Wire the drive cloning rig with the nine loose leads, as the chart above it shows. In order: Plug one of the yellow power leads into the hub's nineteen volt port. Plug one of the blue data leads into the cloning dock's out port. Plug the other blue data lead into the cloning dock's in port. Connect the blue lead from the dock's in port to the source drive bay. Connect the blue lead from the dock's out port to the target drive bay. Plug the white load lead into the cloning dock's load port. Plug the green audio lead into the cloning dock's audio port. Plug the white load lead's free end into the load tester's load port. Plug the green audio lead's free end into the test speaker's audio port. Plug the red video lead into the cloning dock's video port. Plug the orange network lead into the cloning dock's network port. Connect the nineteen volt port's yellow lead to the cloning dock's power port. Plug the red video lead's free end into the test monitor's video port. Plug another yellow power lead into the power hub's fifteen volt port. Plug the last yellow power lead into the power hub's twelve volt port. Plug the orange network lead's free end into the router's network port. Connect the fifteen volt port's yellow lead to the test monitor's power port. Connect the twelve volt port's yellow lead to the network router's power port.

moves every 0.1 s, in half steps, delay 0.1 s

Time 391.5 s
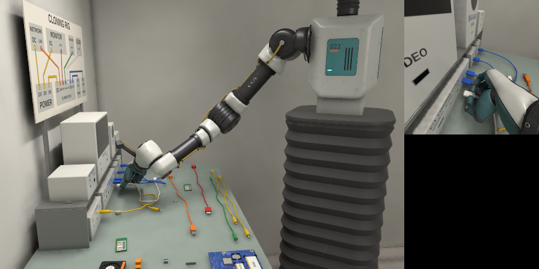C512 R426611537448586496488498599002t518534606i519557609m507545563r490543556l478541551e523546546

Rm500500501
hold
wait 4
R504494500
hold
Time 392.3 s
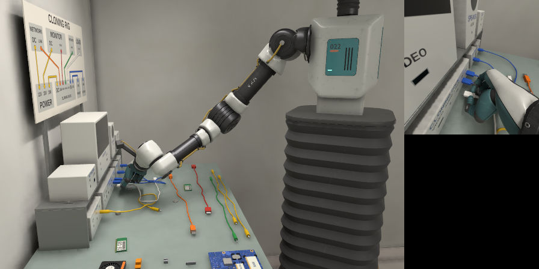C512 R426611537448586496488498599003t518533607i518557609m507545563r490543556l478542551e523546547

hold
hold
R496496498499502502500
R494494498500504504500
R493494495499506506500
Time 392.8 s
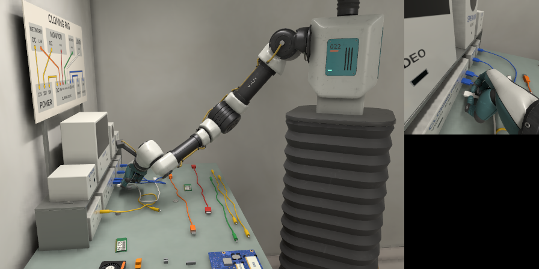C512 R426611537448585496489498599003t518533607i518557609m507545563r490543556l478542551e523546547

R495494496499506508500
R493494495499506508500
R494494498501506507500
R494494498500504504500
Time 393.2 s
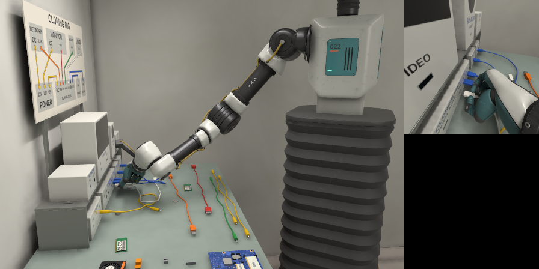C512 R424610536444583498493498600003t518533607i518557609m507545563r490543556l478542551e523546543

R494496498500502504500
R497498501
hold
R500498500500500500500
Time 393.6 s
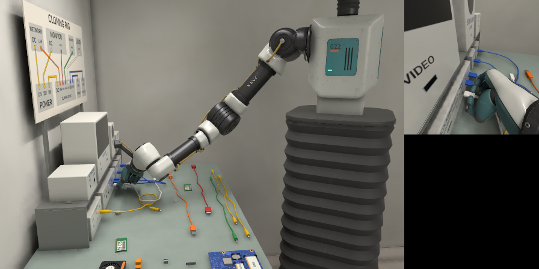C512 R422610536442581499495498600003t518533607i518557609m507545563r490543556l478542551e522546541

R500500500
R502500501
R501500503t501506497i502493496
R501500503t501507497i502492496
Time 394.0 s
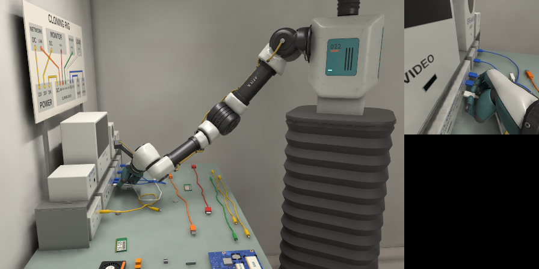C512 R422611536442581499495497600003t518533607i518557609m507545563r490543556l478542551e522546540

R502500501t501508496i502492495
R500500500t501509496i501491495m500500499
R500500500t501510495i501490494
hold
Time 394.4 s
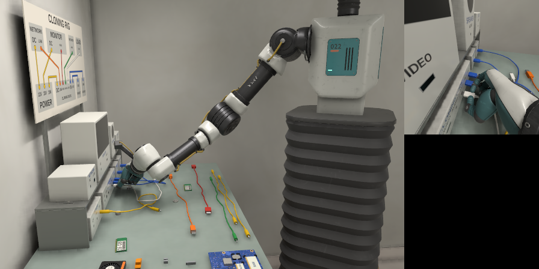C512 R422611537442581499495497600003t518533607i519557609m507545563r490543556l478542551e522546540

R500498500
R500496500
hold
R500496500
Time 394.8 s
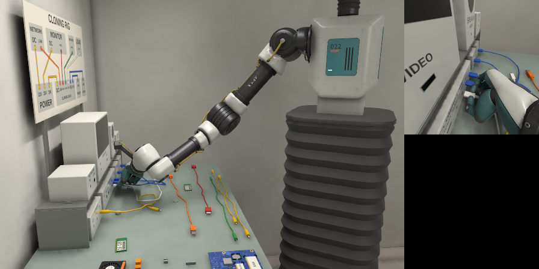C512 R422611537442581499495497600003t517533607i519557609m507545562r490543556l478542551e522546539

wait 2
R500496500500502500500t503517491i504484490m500499501r500499500
R497496501500504500500t504524484i505477483
R497496501500506500500t504526482i506476481m500500501
R497496501500506500500r500501500
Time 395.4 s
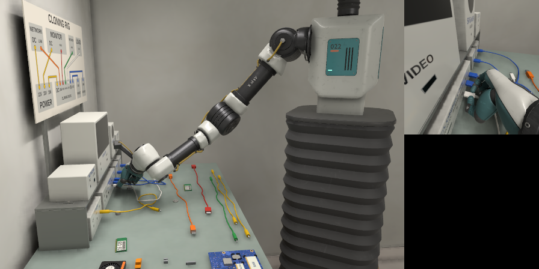C512 R422611537442581500496497600002t517533607i518557609m507545563r490543556l478542551e522546539

R498496499500506500500t505526482m500501499
R497496497m500500499
R496496494
R496496494
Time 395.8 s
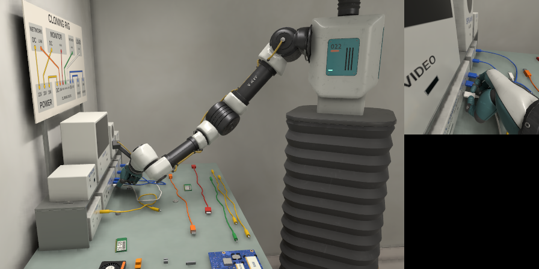C512 R422611537442582502499497600002t517534607i518557609m507545563r490543556l478542551e521546536

hold
R493496495
R493496497
hold
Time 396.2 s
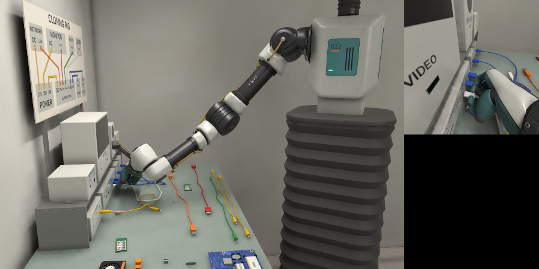C512 R422611537442582502500497600002t517534607i518557609m507545563r490543556l478542551e521545535

R492494499
hold
hold
R493494497
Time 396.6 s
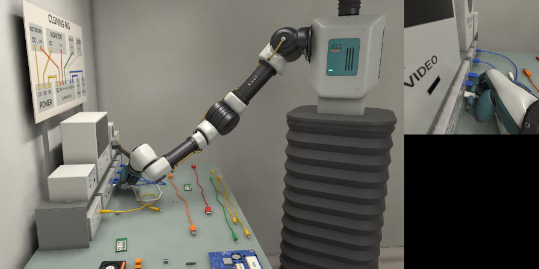C512 R422611537442582502500497600002t517534607i518557609m507545563r490543556l478542551e520545535

R491494496
R489492495
R487492494
R485492494499500502500
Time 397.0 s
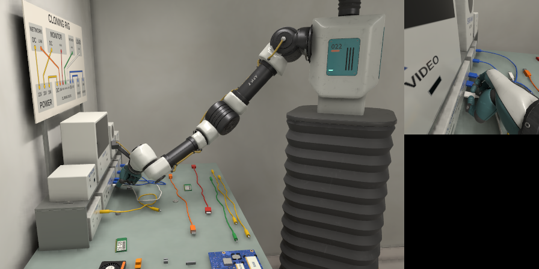C512 R421611537442582502500497600002t517534607i518557609m507545563r490543556l478542551e520545534

R483492495
R485492496
R485492496
hold
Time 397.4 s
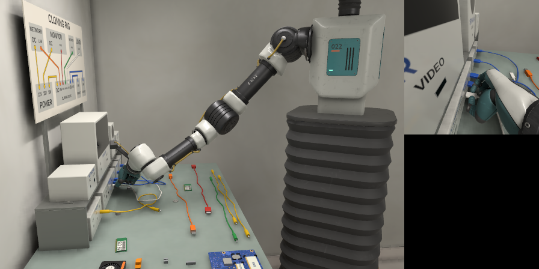C512 R420611536442581502500497600002t515534607i518557610m507545563r490543556l478542551e519544532

hold
hold
hold
R495494496
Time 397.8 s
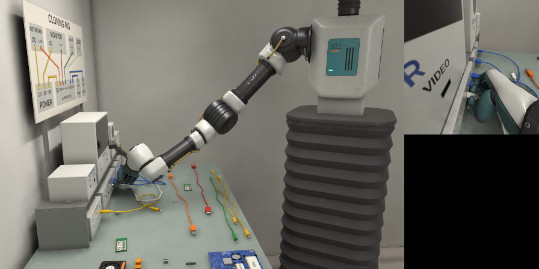C512 R419610536442581502500497600002t515535607i518557610m507545563r490543556l478542551e519544531

hold
R493494495
R491494496
hold
R491494496t508525482r500500499
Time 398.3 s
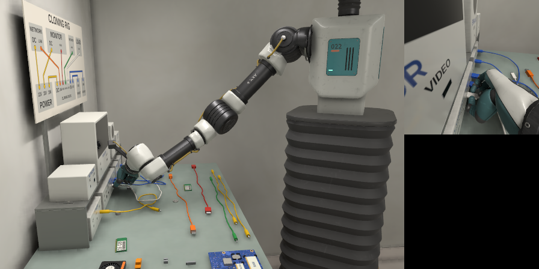C512 R419610536442582503500497600002t515535607i518557610m507545563r490543556l478542551e518543530

hold
hold
R497494497
R502492496t507520488i505480486
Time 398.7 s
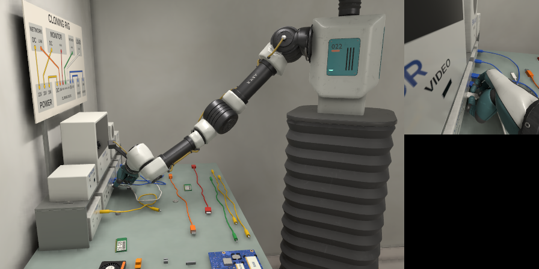C512 R419610536442581502500497600002t515535607i518557610m507545563r490543556l478542551e518543530

R503492497t502507497i501492496
Rt500499500i500501500
Rt500497500i500503500
Rt499494500i499506500
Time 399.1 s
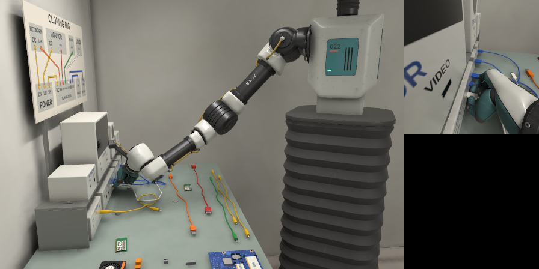C512 R419610536442581502500497600002t515534607i518558610m507545563r490543556l478542551e519544532

Rt500493501i499509499m500499505r500498504l500499501
Rt501498500i499505499m500499506r500499503l501498505
R504496502t502501500i500502499m500500506r500498507l500499504
Ri500499499m499500506r500500504l500499503
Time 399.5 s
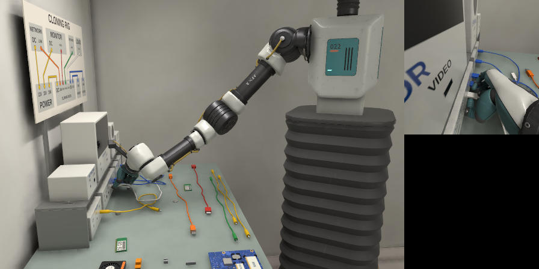C512 R419610536442581502500497600011t516528607i517566609m507544568r490542559l478540554e519544532

Rm499500505r500500504l500500502
Rm500499504r500500502
Rm500500502r500500502l501500502
Rr500500502
Rl500500502
R508490501r500499501
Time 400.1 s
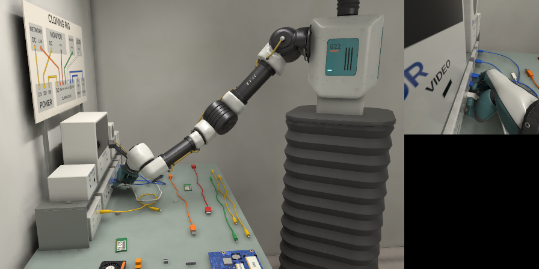C512 R419610536442581502500497600009t517530607i517565608m506543574r490541565l479539558e519544532

R517480501l500500501
R527474503501500498500
R535472504500500496500
R547472507499500493500
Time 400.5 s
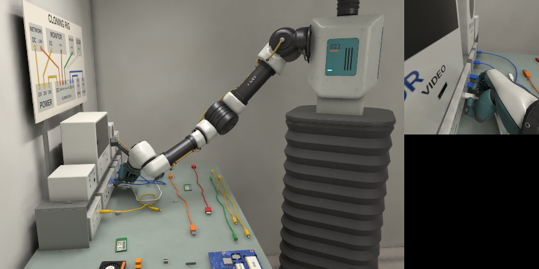C512 R421608536442581502500497600009t517530607i517565608m506544574r490540566l478539559e521545538

R558470507499502491500
R560472508499502491500
R550476504499500491500
R533482503
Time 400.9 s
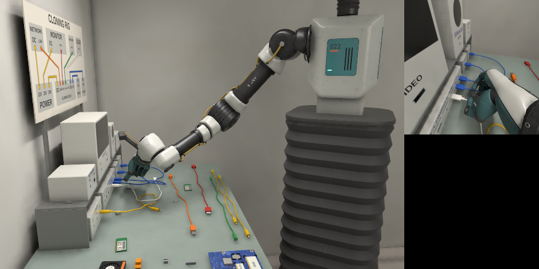C512 R431603538446584502500498600009t517530607i517565608m506544574r490540566l478539559e523545553

R517490501500500496500
hold
R501498498
hold
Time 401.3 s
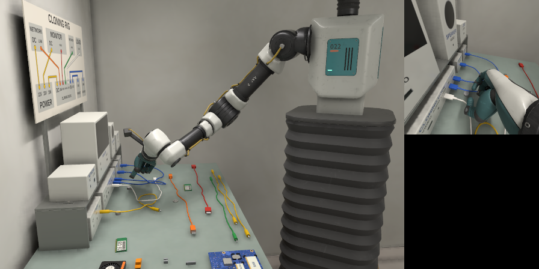C512 R436601538449586502500498600009t517530607i517565608m506544574r490540566l478539559e524543558

B500501501
B503509508
B507524520
B510538533
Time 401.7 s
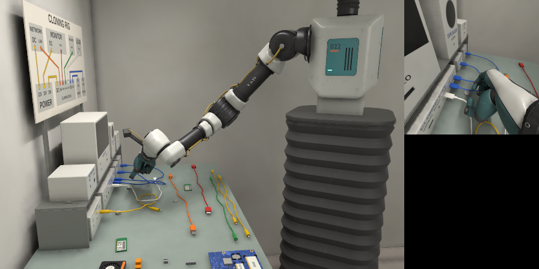C512 R436602536449586501499498600009t517530607i517565608m506544574r490540566l478539559e524543556

B512546540
B512546540
B510538532
B506523520
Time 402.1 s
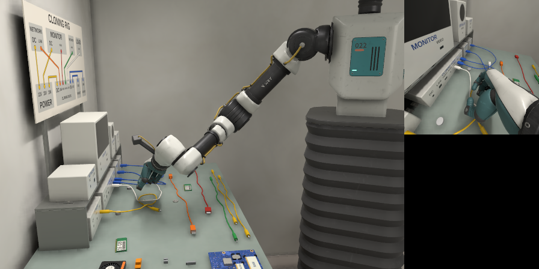C512 R449600504449586496489498599009t517530607i517565608m506544574r490540566l478539559e534543535

hold
hold
hold
hold
